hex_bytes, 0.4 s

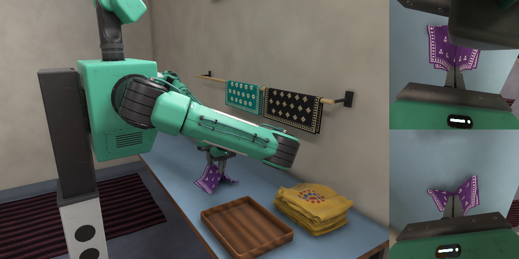R 109 548 1061, -6 99 11, -89 0 -45, 2. L 63 548 1147, 5 99 -11, -89 -1 -45, 2. Base. Camera 637, -1 31 95, 100 3 0

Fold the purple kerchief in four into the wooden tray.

86B8065267F78147F9FFF91C80054E800800800FFF800800800
